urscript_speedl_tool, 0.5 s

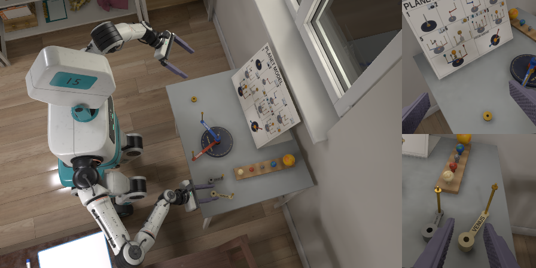R 98 1592 316, 78 59 22, 28 -1 -96, 48. L -25 1381 869, 72 68 -17, -20 -4 -98, 128. Base. Camera 1646, 2 93 35, 100 -3 0

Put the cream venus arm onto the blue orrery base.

speedl(in_tool([0.001, 0.000, 0.003, 0.00, 0.00, 0.00]), a=5) # right
rq_move(160) # right
speedl(in_tool([0.000, 0.000, 0.000, 0.00, 0.00, 0.00]), a=5) # left
rq_move(0) # left
set_base([0.000, 0.000, 0.000])
